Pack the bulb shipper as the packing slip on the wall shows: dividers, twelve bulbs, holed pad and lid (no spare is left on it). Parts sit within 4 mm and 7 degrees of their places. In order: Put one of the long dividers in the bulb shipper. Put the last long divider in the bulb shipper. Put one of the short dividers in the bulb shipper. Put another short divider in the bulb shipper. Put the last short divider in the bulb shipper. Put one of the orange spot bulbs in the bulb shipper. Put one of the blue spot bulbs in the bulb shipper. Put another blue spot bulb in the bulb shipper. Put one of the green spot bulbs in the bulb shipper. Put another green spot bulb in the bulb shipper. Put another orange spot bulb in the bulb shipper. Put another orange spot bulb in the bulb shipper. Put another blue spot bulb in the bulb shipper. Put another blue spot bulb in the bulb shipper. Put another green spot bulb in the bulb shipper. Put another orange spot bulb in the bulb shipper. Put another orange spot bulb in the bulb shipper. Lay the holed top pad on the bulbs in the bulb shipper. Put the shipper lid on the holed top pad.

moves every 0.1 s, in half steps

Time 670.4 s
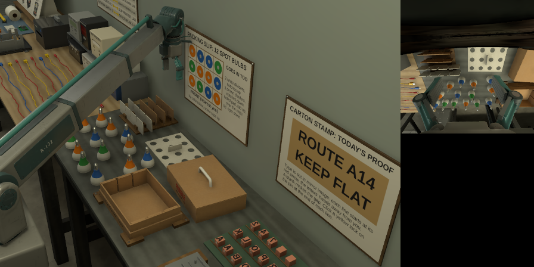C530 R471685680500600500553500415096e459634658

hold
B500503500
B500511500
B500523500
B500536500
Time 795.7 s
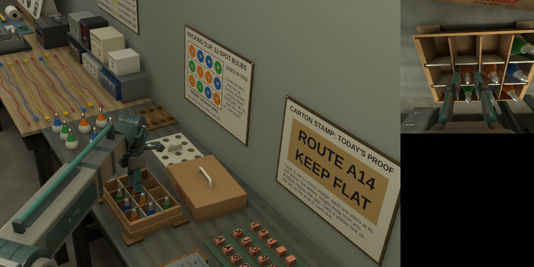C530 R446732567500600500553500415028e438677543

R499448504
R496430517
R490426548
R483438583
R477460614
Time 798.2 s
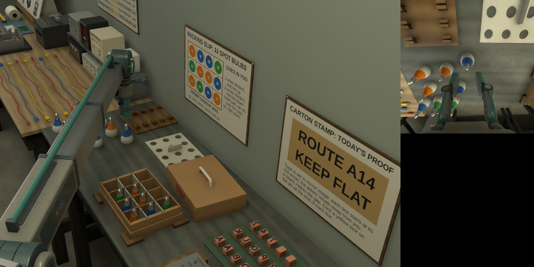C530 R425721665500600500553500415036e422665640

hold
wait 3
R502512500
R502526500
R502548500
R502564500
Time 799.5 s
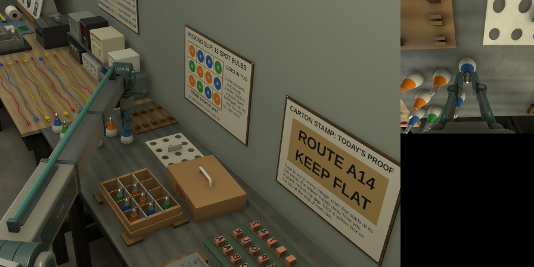C530 R425734665500600500553500415014e423677640

R500504500
hold
hold
R500492500
R500476500
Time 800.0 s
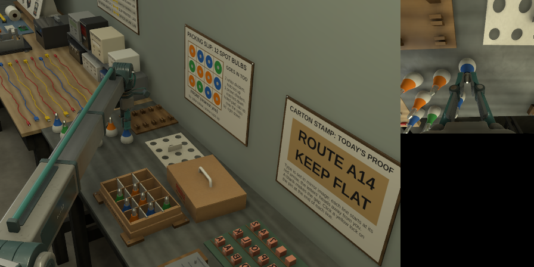C530 R425733665500600500553500415013e423677640

R500444500
R501414496
R508390481
R515384460
R529400428
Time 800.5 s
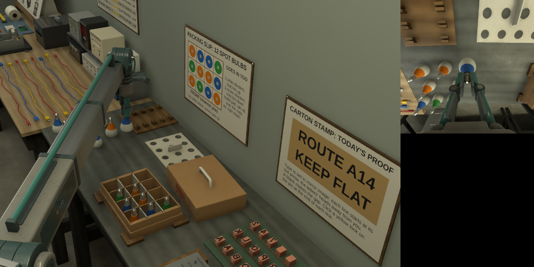C530 R426716661500600500553500415013e423663638

R539428398
R548460377
R553482368
R554494364
R554500362
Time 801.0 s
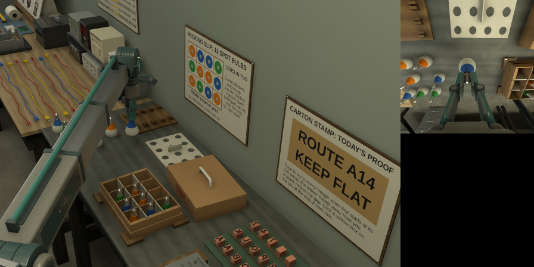C530 R436709638500600500553500415013e431655616

R556502361
R554502360
R554502362
R554502362
R554502362
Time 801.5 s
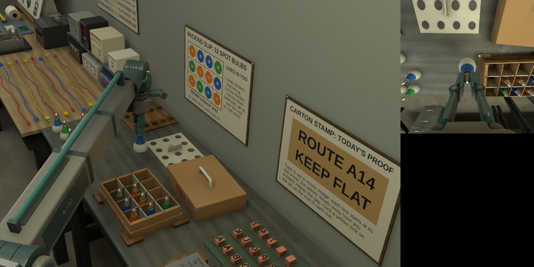C530 R446709611500600500553500415013e440656589

R554502360
R554502360
R554502360
R554502362
R554502364
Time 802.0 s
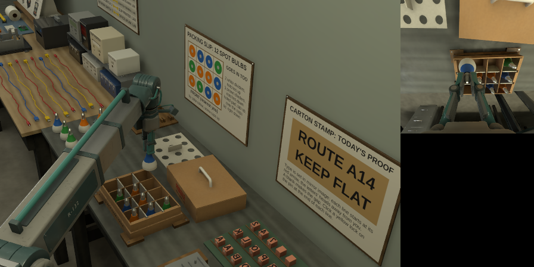C530 R457710583499600500553501415013e448657563

R549502370
R545502383
R536502408
R526502434
R513500462
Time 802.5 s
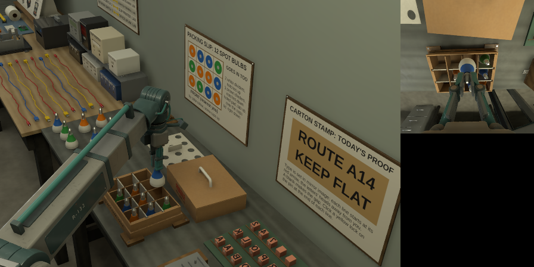C530 R465710564500600500553500415013e454657542

hold
hold
hold
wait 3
R500512500
R502528500
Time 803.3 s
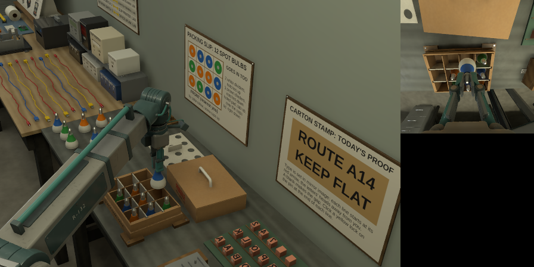C530 R465710562500600500553500415013e454657540

R502558502
R502584502
R500600500
R500600500
R500582500
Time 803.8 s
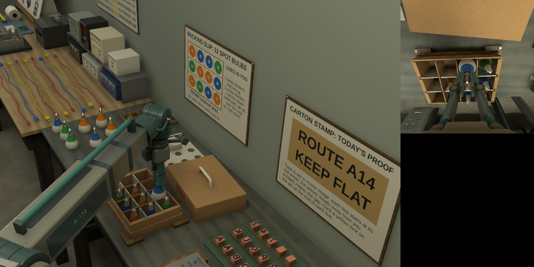C530 R465725562500600500553500415013e455670540

R500560500
R500534500
R500516500500500500515
hold
hold
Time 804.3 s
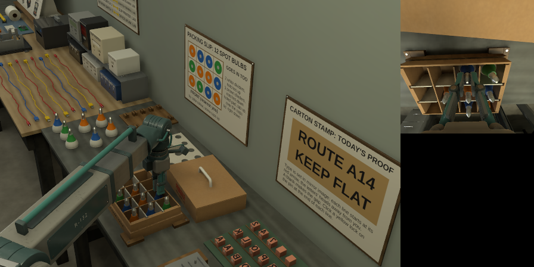C530 R465733562500600500553500415017e455676540

hold
hold
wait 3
R500488500
R498474500
R495446505
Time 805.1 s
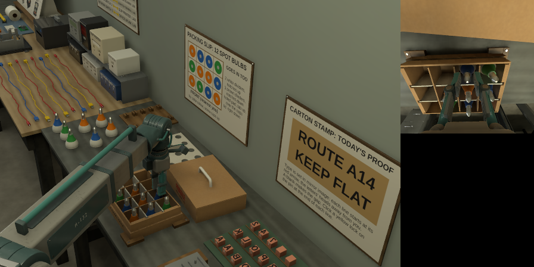C530 R465732562500600500553500415028e455675540

R486426516
R466424547
R444440576
R427464601
R416484614500500500508
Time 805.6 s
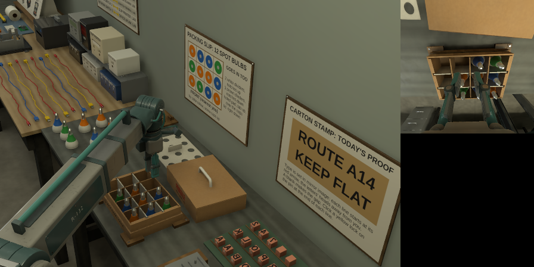C530 R458719572500600500553500415028e449665549

R413496619
R411502619
R411504619
R411504619
R413502619
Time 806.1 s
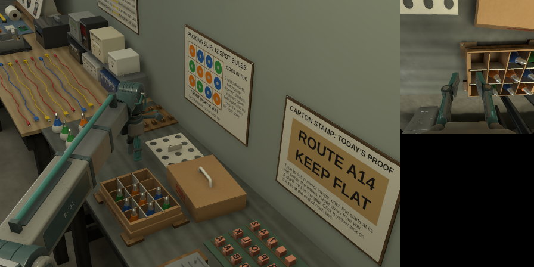C530 R441719595500600499553499415036e435665571

R413504621
R411504621
R411504621
R411502619
R411502619
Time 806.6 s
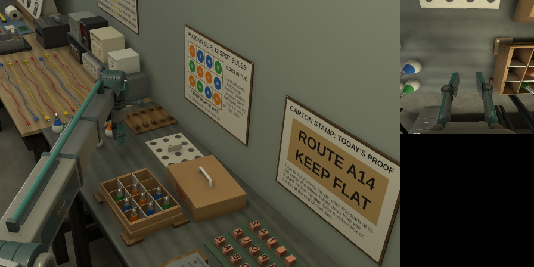C530 R424720618500600499553500415036e421665594

R411502619
R411504619
R413504619
R413504619
R418502612
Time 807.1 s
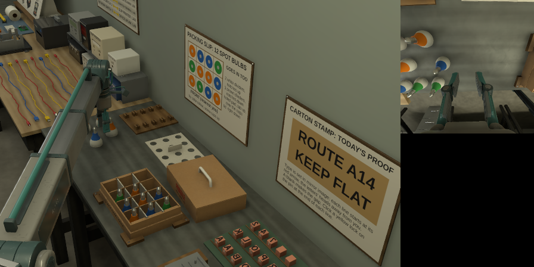C530 R407721642500600500553500415036e406665617

R425502601
R442502578
R457502556
R476502531
hold
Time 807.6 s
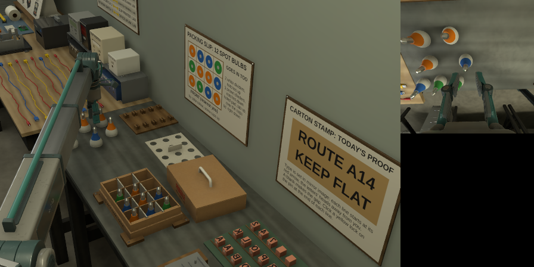C530 R396721657500600500553500415036e396666632

hold
hold
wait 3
R500512500
R500526500
R502548500
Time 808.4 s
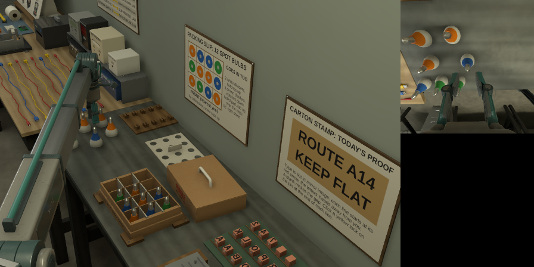C530 R395722657500600500553500415036e396667632

R502564500
R502564500
R500552500500500500464
R500534500
R500518500
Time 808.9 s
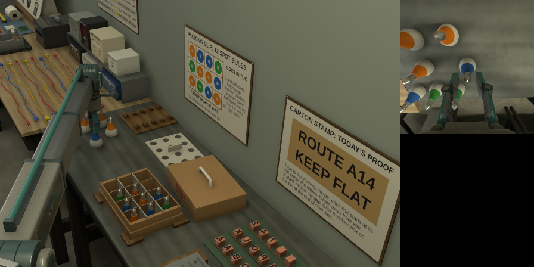C530 R396733657500600500553500415033e396676632

R500508500
hold
hold
hold
hold
R500492500
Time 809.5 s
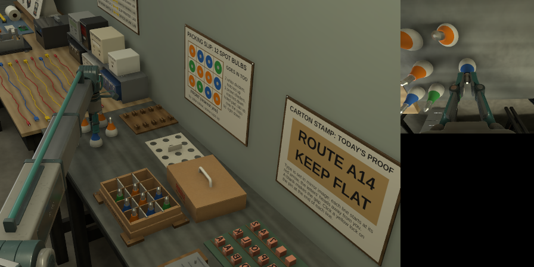C530 R396734657500600500553500415013e396677632

R500478500
R500448500
R502420498
R509396489
R521386473
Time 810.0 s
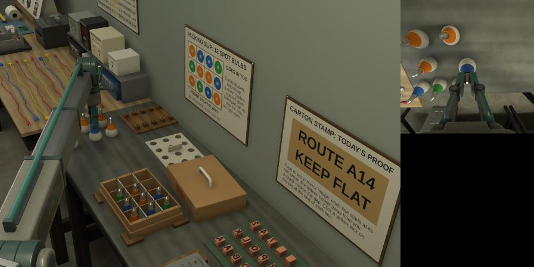C530 R396724657500600500553500415013e396668632

R539398446
R558422420
R574454401
R582478392
R584492388
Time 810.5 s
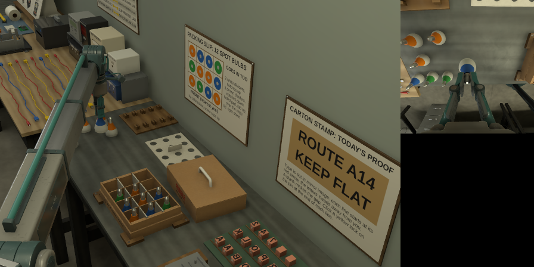C530 R407709643500600500553500415013e406655618

R586500386
R586502386
R586502386
R586502386
R586502386
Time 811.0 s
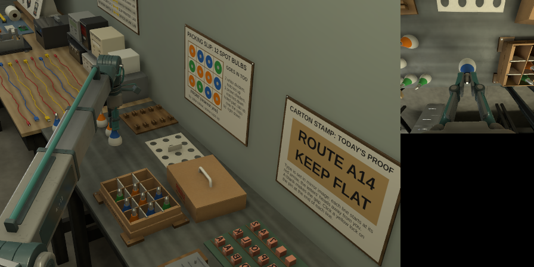C530 R423709620500600500553500415013e420656596

R586502386
R585500384
R585500384
R585500384
R584502386
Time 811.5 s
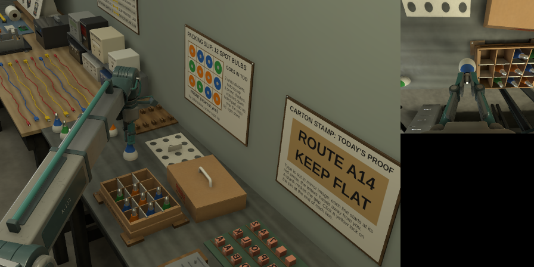C530 R440709598500600500553500415013e435656574

R584502388
R579502395500500498500
R572502404
R555502426
R538502449
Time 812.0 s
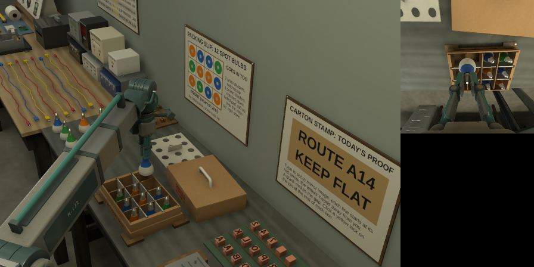C530 R455710578500600500553500415013e446657554

R522502471
hold
hold
hold
hold
hold
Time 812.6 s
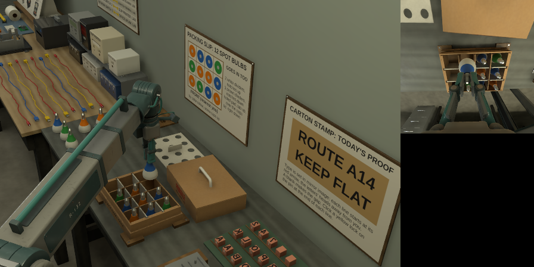C530 R458710574500600500553500415013e448657551

hold
R500512500
R500528500
R502556500
R502582502
R502598502
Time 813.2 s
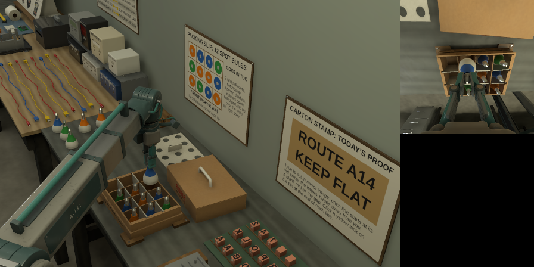C530 R458717574500600500553500415013e449663551

R500602500
R500584500
R500560500
R500534500
R500516500500500500516
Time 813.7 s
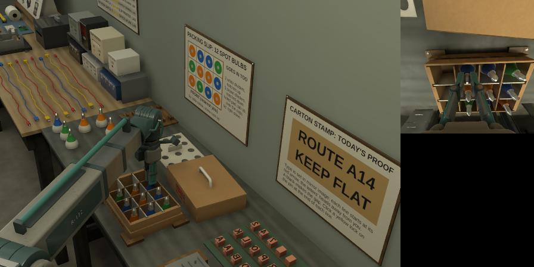C530 R458732574500600500553500415013e449676551

hold
hold
hold
hold
hold
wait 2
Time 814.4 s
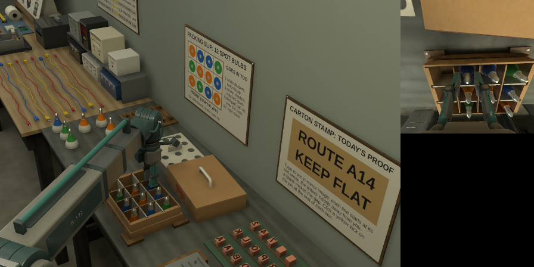C530 R458733574500600500553500415029e449677551

R500488500
R498472500
R495446505
R484426514
R459426538
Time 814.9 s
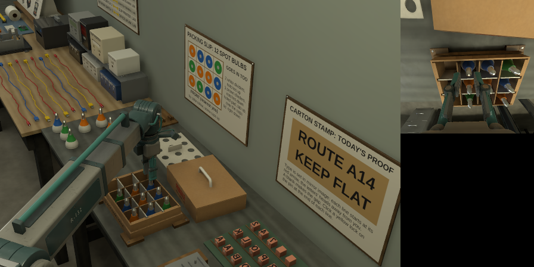C530 R457725575500600500553500415029e448671552

R432438564
R408464585
R398484594500500500507
R394496599
R392500599
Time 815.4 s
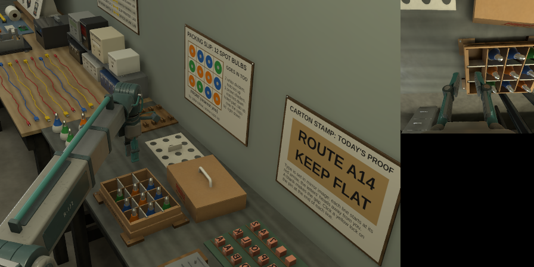C530 R439719592501600500553499415036e435664566

R390502599
R390504599
R390504599
R390504601
R390504601
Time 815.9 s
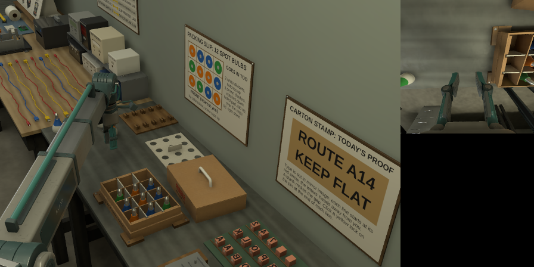C530 R418719611501600500553499415036e417665585

R392502601
R392502599
R392502599
R390504599
R390504599
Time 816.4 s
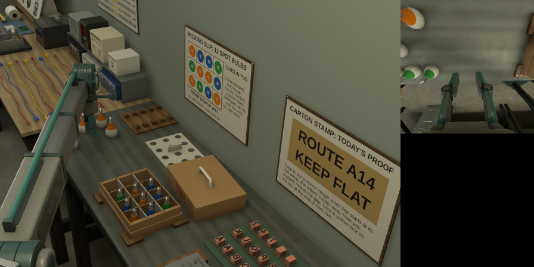C530 R397720631501600500553499415036e399665604

R390504599
R392502599
R400502594
R408502585
R428502566
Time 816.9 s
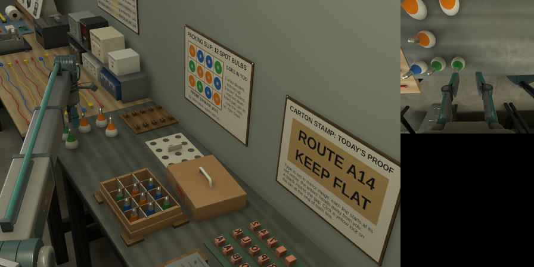C530 R377721649501600500553499415036e381665623

R448502545
R471502526
hold
hold
hold
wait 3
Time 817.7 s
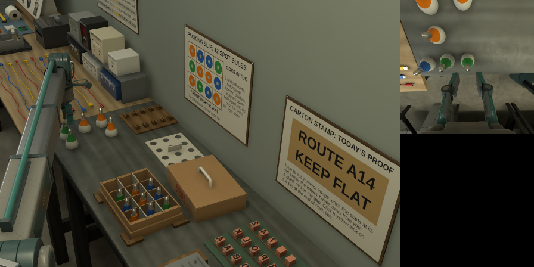C530 R372721654500600500553500415036e375666629

R500512500
R500526500
R500548500
R502564500
R502564500
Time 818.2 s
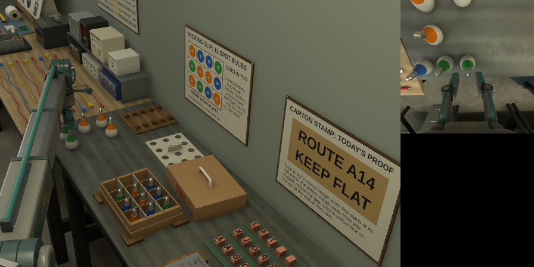C530 R372728654500600500553500415036e375671629

R502552500500500502464
R500534500
R500520500
R498508500500500500500
R500504500
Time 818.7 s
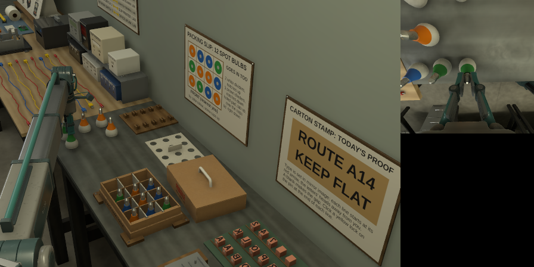C530 R372734654500600500553500415013e375677629

hold
hold
R500490500
R500474500
R500442500
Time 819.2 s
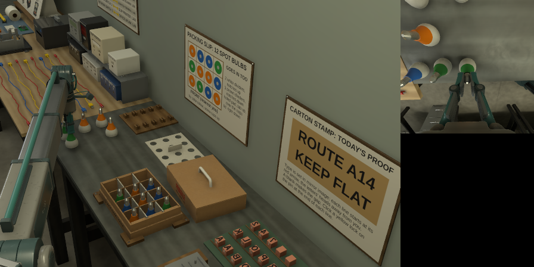C530 R372732654500600500553500415013e375676629

R501412496
R514390484
R530384466
R554402438
R575430415
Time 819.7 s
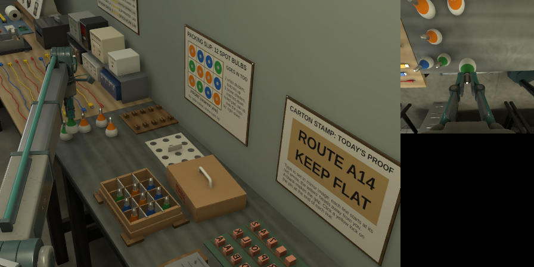C530 R377712648500600500553500415013e378659625

R589462397
R598484390
R598496388
R600502388
R600502388
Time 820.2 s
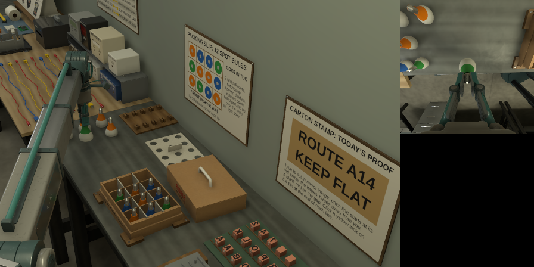C530 R396709627500600500553500415013e395655604

R600502388
R600502386
R600502386
R600502386
R600502388
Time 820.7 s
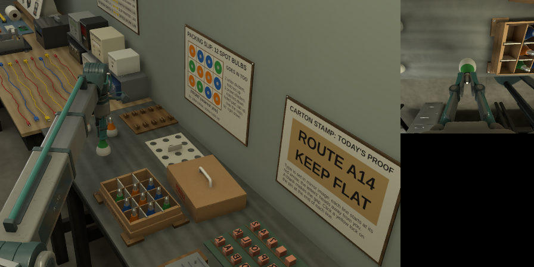C530 R416710605500600500553501415013e412656582

R600502388
R600502388
R595502393
R584502404
R567502425
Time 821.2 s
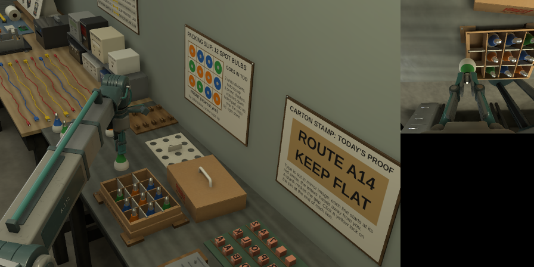C530 R434710584499600500553501415013e428657561

R547502447
R526502470
R512500486
hold
hold
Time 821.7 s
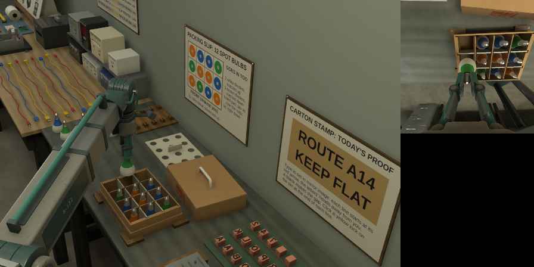C530 R439710579500600500553500415013e432657555

hold
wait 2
R500512500
R500528500
R500558500
R500584502
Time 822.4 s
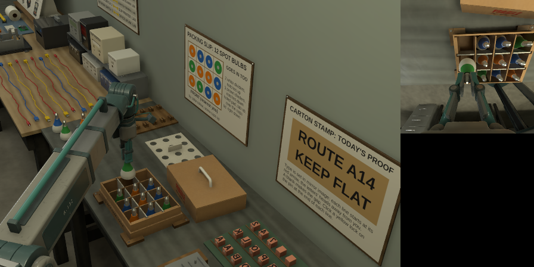C530 R439715579500600500553500415013e433660555

R500598500
R500600500
R500582500
R500560500
R500534500
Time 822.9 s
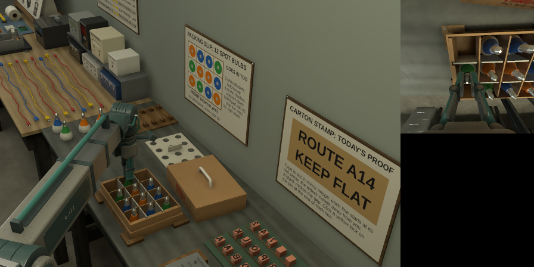C530 R439732579500600500553500415013e432675555

R500516500500500500515
hold
hold
hold
R500500500
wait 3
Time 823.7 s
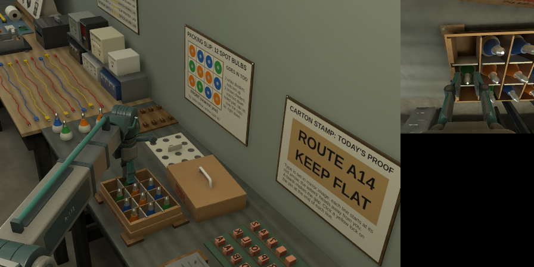C530 R439733579500600500553500415028e432677555

R500488500
R500474500
R499448506
R494428517
R485426550
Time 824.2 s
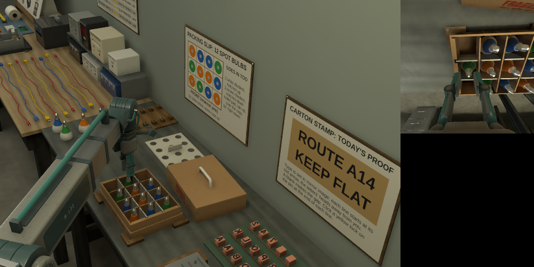C530 R438725580500600500553500415028e432671556

R473438586
R463464616
R457484633500500500508
R456496637
R456500639
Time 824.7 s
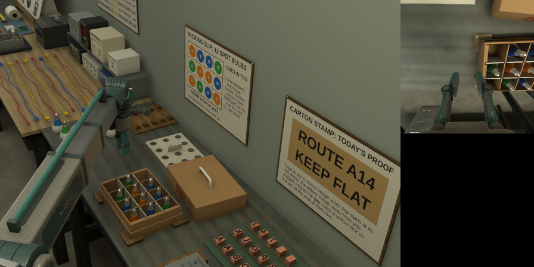C530 R431719603500600500553500415036e427664576

R456502639
R456504639
R456504637
R456504637
R454504637
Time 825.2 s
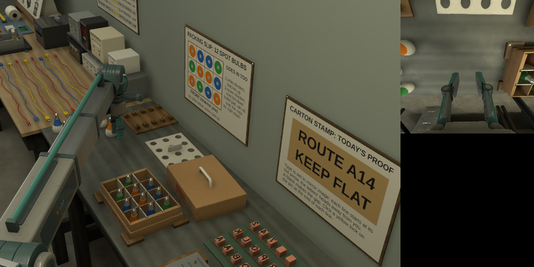C530 R423720630500600500553500415036e420665603

R456504639
R456502639
R456502639
R456502639
R456504637
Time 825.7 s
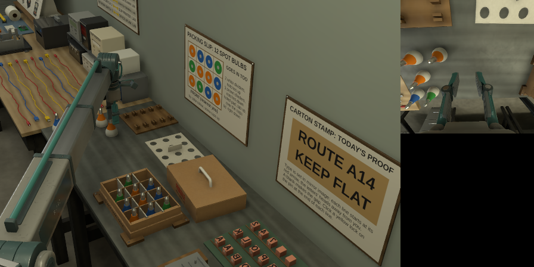C530 R414720657500600500553500415036e413665629

R459504629
R463504616
R472502591
R478502563
R489500536
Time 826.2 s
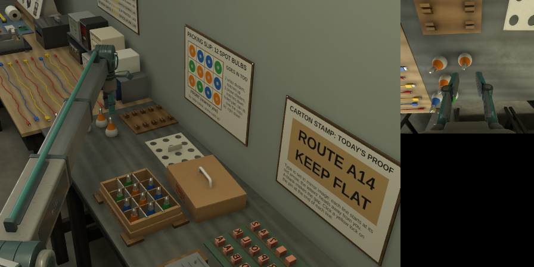C530 R408721676500600500553500415036e407665651

hold
R499500506
hold
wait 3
R500512500
R500526500
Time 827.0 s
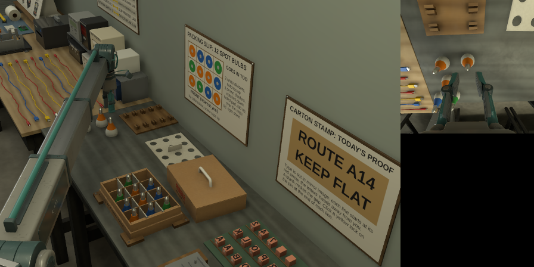C530 R407721678500600500553500415036e407665653

R500550500
R502566500
R502564500
R502554500500500500464
R500534500
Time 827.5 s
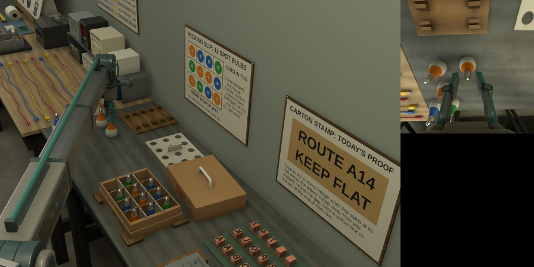C530 R408732678500600500553500415036e407675653

R500518500
R500508500
hold
hold
R500502500
